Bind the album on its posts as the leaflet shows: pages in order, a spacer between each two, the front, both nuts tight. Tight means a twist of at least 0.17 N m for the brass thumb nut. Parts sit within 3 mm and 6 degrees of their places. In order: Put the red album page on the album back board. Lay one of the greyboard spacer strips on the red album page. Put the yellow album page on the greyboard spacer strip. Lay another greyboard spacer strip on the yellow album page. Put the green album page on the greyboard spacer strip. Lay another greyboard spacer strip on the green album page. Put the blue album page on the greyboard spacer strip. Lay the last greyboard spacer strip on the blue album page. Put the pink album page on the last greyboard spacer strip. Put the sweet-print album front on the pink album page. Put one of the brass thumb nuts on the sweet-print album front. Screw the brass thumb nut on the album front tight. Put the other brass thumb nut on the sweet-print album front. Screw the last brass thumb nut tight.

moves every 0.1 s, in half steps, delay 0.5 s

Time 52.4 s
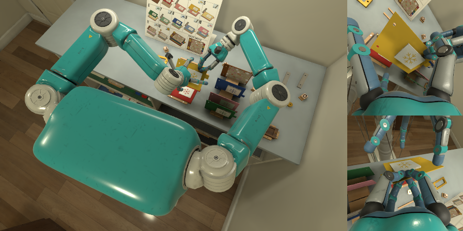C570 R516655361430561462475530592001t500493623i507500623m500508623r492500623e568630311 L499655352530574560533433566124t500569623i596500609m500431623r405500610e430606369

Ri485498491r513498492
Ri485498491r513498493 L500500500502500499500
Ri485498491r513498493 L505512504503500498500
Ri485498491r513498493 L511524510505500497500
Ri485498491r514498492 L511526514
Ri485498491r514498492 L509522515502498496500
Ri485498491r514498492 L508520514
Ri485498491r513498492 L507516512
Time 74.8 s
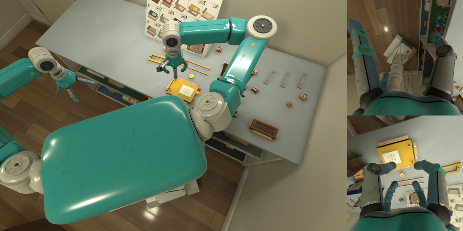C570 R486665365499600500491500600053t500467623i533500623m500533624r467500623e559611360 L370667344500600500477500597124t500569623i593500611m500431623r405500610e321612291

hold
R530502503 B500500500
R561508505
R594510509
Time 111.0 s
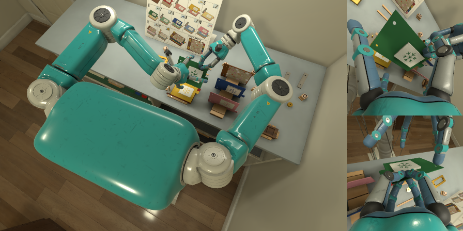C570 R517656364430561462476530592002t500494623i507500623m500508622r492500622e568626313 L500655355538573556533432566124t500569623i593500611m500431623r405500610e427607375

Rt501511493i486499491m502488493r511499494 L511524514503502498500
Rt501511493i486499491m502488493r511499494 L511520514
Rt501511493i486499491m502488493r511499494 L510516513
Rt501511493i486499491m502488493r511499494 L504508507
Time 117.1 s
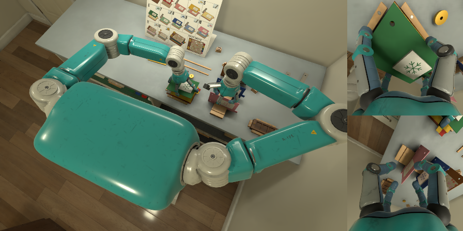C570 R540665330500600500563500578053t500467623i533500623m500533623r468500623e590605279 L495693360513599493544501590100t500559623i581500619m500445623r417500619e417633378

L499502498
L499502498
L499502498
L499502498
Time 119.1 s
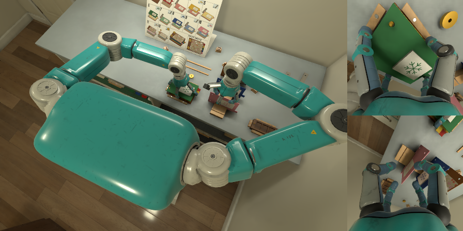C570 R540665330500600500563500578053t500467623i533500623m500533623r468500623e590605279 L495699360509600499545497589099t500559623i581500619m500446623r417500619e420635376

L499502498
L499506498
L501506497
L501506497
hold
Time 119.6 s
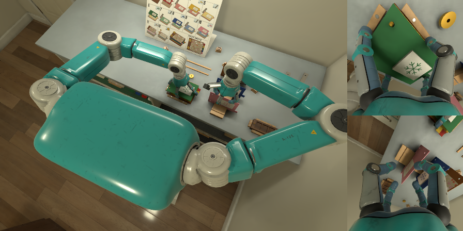C570 R540665330500600500563500578053t500467623i533500623m500533623r468500623e590605279 L495699360509600498545498589098t500558624i581500619m500447623r417500619e420635376

hold
hold
Lt500495500i498500501m500505500r498500499
Lt500499500i499500500m500501500r499500500
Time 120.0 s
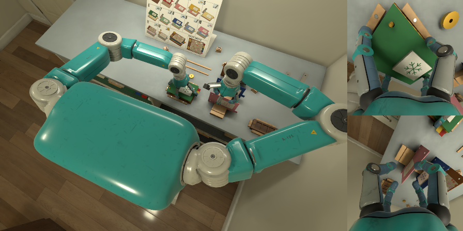C570 R540665330500600500563500578053t500467623i533500623m500533623r468500623e590605279 L495700360508600498545498589097t500558624i581500619m500447623r417500619e420636376

Lt500501500i500500501m500499500
Lt500502500i500500501m500498500
Lt500503500i499500500m500497500r501500501
Lt500505500i500500499m500493500r499500500
Lt500507500i502500498m500489500r493500495
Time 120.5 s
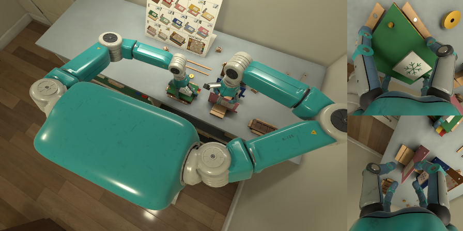C570 R540665330500600500563500578053t500467623i533500623m500533623r468500623e590605279 L495701360508600498545498589098t500558623i581500619m500447623r417500619e420636376

Lt500504500i511500493m500492500r494500496
Li512500492r494500495
Li510500493r495500496
L499492498t500499500m500499500
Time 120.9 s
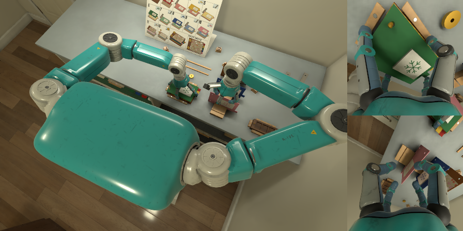C570 R540665330500600500563500578053t500467623i533500623m500533623r468500623e590605279 L495701360508600498545498589104t500561623i582500619m500444623r416500618e420636376

L499478498i503500497r495500496
L494458501r497500497
L477438509i501500499r497500497
L456428519501500502500t500503500i503500497m500497500r497500497
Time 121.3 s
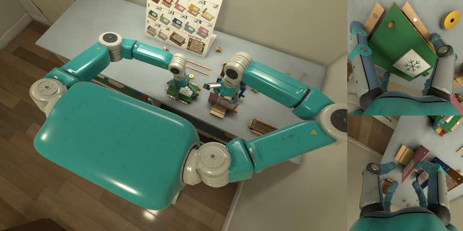C570 R540665330500600500563500578053t500467623i533500623m500533623r468500623e590605279 L495701360509600498545498589118t500566623i593500611m500435623r411500615e420636376

L424436533502500503500i503500497r496500497
L402450542500498504500i503500497
L391454548499498505500i502500498
L390456549501500506500r497500497
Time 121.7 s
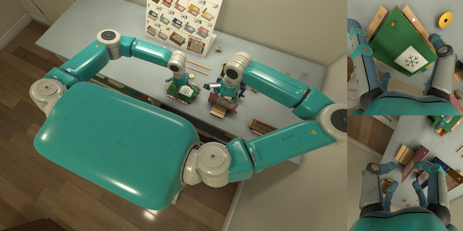C570 R540665330500600500563500578053t500467623i533500623m500533623r468500623e590605279 L493693361509600499545497589118t500565623i594500611m500434623r409500613e418631378

L390456549501500506500r497500497
L389456547501500506500i502500498
L391454548500500504500
L398458547500500504500
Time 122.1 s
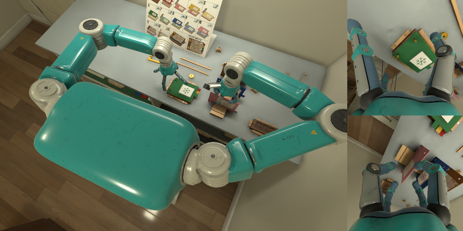C570 R540665330500600500563500578053t500467623i533500623m500533623r468500623e590605279 L474681370506600499544498590124t500569623i594500611m500431623r407500611e399624385

L417466537500500504500i502500498
L444476524500500504500
L474486511i502500498
Li504500496
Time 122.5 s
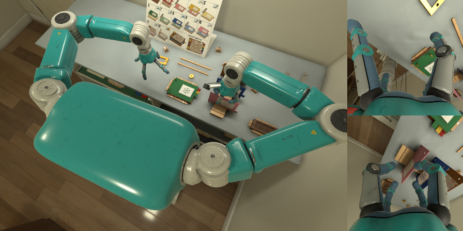C570 R540665330500600500563500578053t500467623i533500623m500533623r468500623e590605279 L453674379503600501545498589124t500569623i593500611m500431623r407500611e382618386

hold
hold
hold
L499498498 B500500504
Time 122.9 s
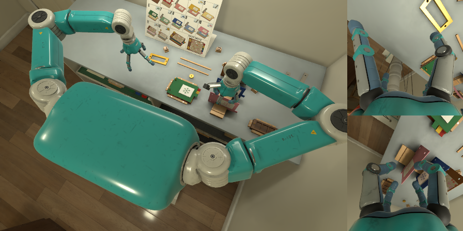C570 R540665330500600500563500578053t500467623i533500623m500533623r468500623e590605279 L437667387500600501545499589124t500569623i592500612m500431623r407500611e364612382

B499500510
B499500517
B498501523
B498501529
B498502535
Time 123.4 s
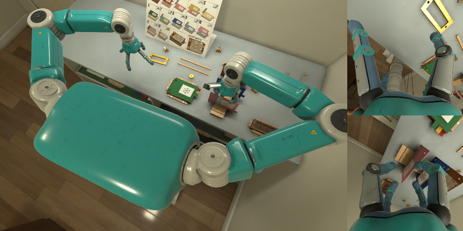C570 R540665330500600500563500578053t500467623i533500623m500533623r468500623e590605279 L437667387500600501545499589124t500569623i592500612m500431623r407500611e365612382

R498498501 B497503540
L498498501 B496504545
B496506550
B496507556
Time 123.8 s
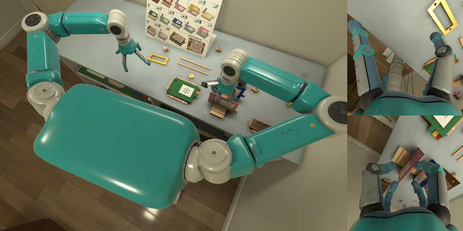C570 R536665335500600500558500582053t500467623i533500623m500533623r468500623e590605287 L431667385500600501539499592124t500569623i592500612m500431623r407500611e358612376

R498498501 B496509562
L499498498 B495510568
B495512571
B496514579
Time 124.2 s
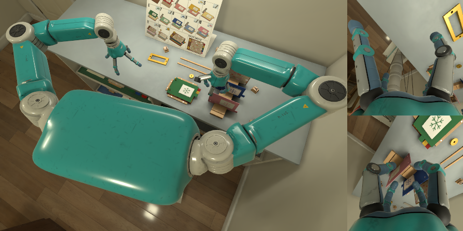C570 R528665343500600500547500588053t500467623i533500623m500533623r468500623e588605303 L417667380500600501527499596124t500569623i592500612m500431623r407500611e347612362

R498498501 B497516585
L498500501 B497517589
B497520589
B497522590
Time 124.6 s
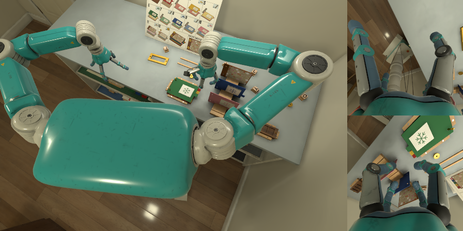C570 R516665353500600500532500595053t500467623i533500623m500533623r468500623e582605324 L401667370500600501511499599124t500569623i592500612m500431623r407500611e334612341

L499498498 B496525590
B496527592
B496529594
B496532592
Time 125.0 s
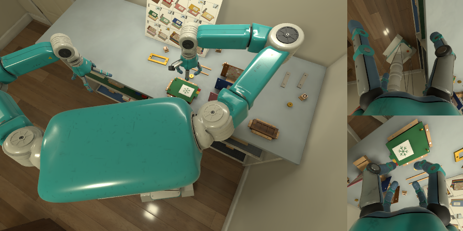C570 R499665364500600500512500599053t500467623i533500623m500533623r468500623e572605344 L383668357500600501490499600124t500569623i592500612m500431623r407500611e324612319

L498498501 B496535588
B495538587
R499498498 B495541581
B495544579
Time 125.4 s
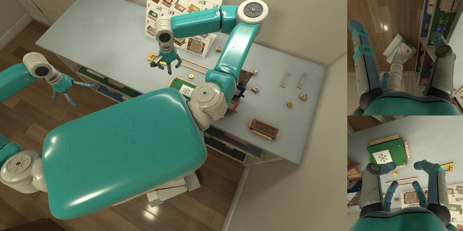C570 R472665373500600500483500599053t500467623i533500623m500533623r468500623e544605377 L363667333500600501462499593124t500569623i592500612m500431623r407500611e317612276

B494547579
B494550571
B494552571
B494555570
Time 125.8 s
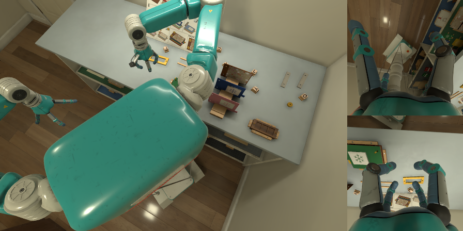C570 R450665375500600500462500592053t500467623i533500623m500533623r468500623e522605394 L351667312500600500443499582124t500569623i592500612m500431623r407500611e320612249

B494558560
B494560555
B494562553
B494565547
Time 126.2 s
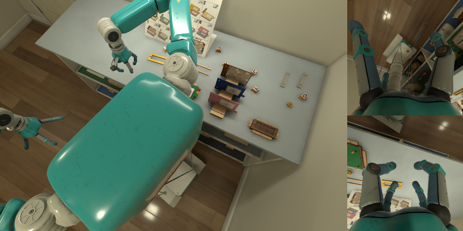C570 R422665371500600500438500578053t500467623i533500623m500533623r468500623e482605410 L345667284499600500422499563124t500569623i592500612m500431623r407500611e333612211

B494566544
R507496500 B493567555
B495567568
R500496496 B498569565
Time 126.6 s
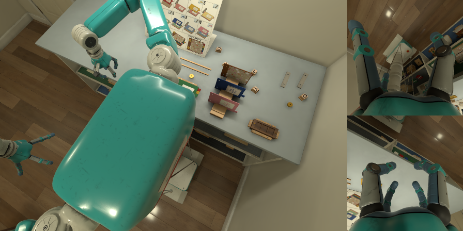C570 R402665364500600500424500565053t500467623i533500623m500533623r468500623e454605414 L344667263499600500412499547124t500569623i592500612m500431623r407500611e347612190

B501570550
B504571525
B505572515
R503496498 L501498497 B506574497
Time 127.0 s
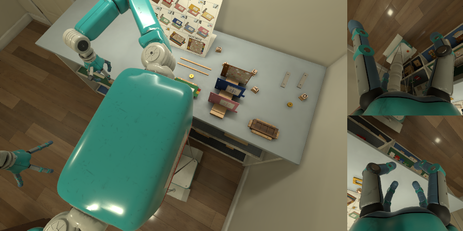C570 R396664359500600500418500557053t500467623i533500623m500533623r468500623e443605413 L348667253499600500408499538124t500569623i592500612m500431623r407500611e356612180

L497500502 B506575488
B504574489
B502574487
B498572492
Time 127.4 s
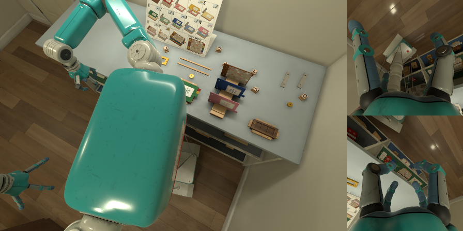C570 R384665350500600500411500545053t500467623i533500623m500533623r468500623e425605411 L351667238499600500403499525124t500569623i592500612m500431623r407500611e368612169

B496570492
R502498499 B494570480
B492568472
L503496501 B490566464
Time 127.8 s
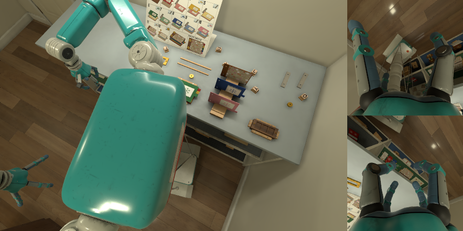C570 R390664354500600500414500552053t500467623i533500623m500533623r468500623e433605412 L348667245499600500405499532124t500569623i592500612m500431623r407500611e363613174

R501498502 B489565456
L501498502 B488563449
B487560446
B486557444
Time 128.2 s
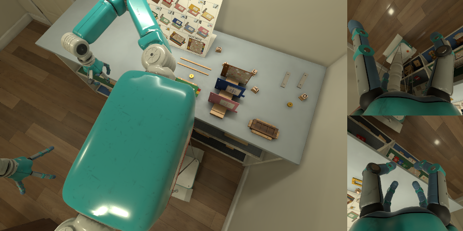C570 R405665359500600500421500561053t500467623i533500623m500533623r468500623e454605411 L351667255499600500409499542124t500569623i592500612m500431623r407500611e357613183

B486555442
R502498499 L500498500 B485552442
B484550446
B483547452
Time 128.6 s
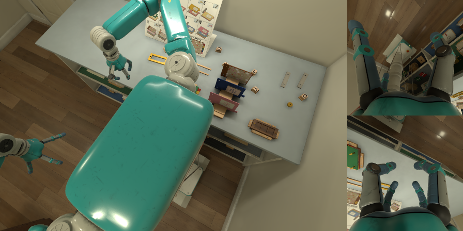C570 R428665363500600500433500574053t500467623i533500623m500533623r468500623e481605407 L356667271499600500418499558124t500569623i592500612m500431623r407500611e350613196

B483544458
B483541465
B485539475
B487536485
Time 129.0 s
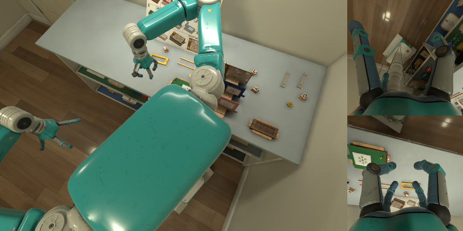C570 R460665364500600500454500589053t500467623i533500623m500533623r468500623e527605391 L367667293499600500436499577124t500569623i592500612m500431623r407500611e342613224

R498498501 B490535495
L499498498 B493533506
R497498499
hold
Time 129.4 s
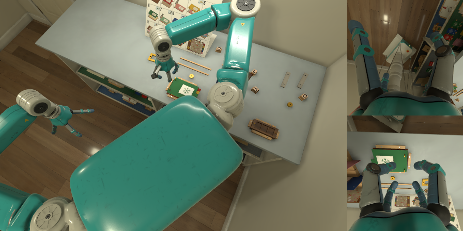C570 R479665360500600500468500595053t500467623i533500623m500533623r468500623e546605378 L376667304500600500448499585124t500569623i592500612m500431623r407500611e341613238

R501496497
hold
hold
hold
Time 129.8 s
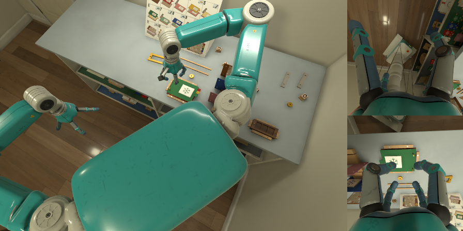C570 R484665357500600500472500596053t500467623i533500623m500533623r468500623e555605370 L379667305500600500452499587124t500569623i592500612m500431623r407500611e342612243

R524502514 B500500500
R554508528
R585510538
R608508536 L504496495
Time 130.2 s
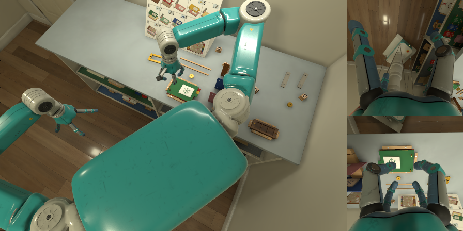C570 R482665357500600500470500595053t500467623i533500623m500533623r468500623e553605372 L379667304500600501450499587124t500569623i592500612m500431623r407500611e342612241

R620504526
R625504519
R624500513
R624498510
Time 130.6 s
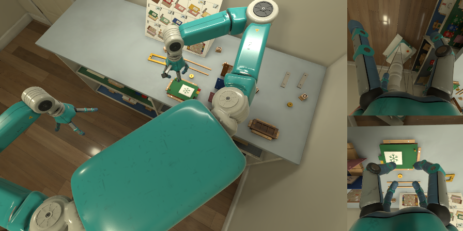C570 R492667364500600500470500595053t500467623i533500623m500533623r468500623e564604368 L378668305500600500450500587124t500569623i592500612m500431623r407500611e342612241

R626498509
R625498507
R624498510e537460406
R624498510
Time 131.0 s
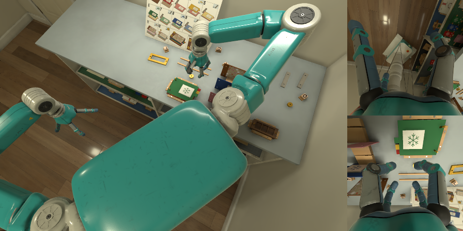C570 R515668368500600500470500595053t500467623i533500623m500533623r468500623e582599355 L379667304500600500450499587124t500569623i592500612m500431623r407500611e342612241

R626498509
R626498509
R624498510500500500500
R624500510e507494461
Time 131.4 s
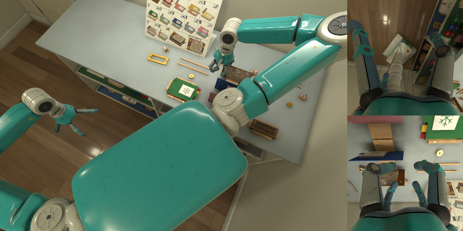C570 R542668370500600500470500595053t500467623i533500623m500533623r468500623e596588333 L379667304500600500450499587124t500569623i592500612m500431623r407500611e342613241

R626500509e508502470
R624498510
R624500510
R624504510
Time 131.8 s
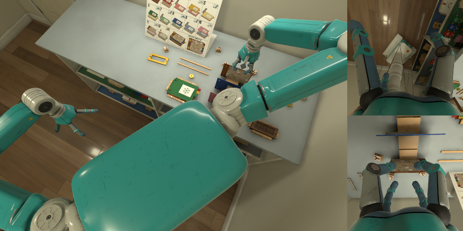C570 R569668372500600500470499596053t500467623i533500623m500533623r468500623e600582317 L379667304500600500450499587124t500569623i592500612m500431623r407500611e342612241

R618520511
R613538510
R604560510500500500500
R590576511
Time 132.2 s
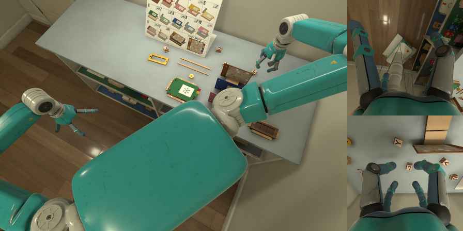C570 R599669374499600500471500596053t500467623i533500623m500533623r468500623e602581310 L379667304500600500450499587124t500569623i592500612m500431623r407500611e342613241

R569584510
R551580507
R530560503501500497500
R512536500
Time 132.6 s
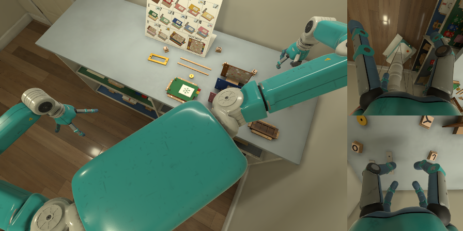C570 R621675376499600500471500596053t500467623i533500623m500533623r468500623e603585315 L379667304500600501450499587124t500569623i592500612m500431623r407500611e342612241

R504518495
hold
hold
hold
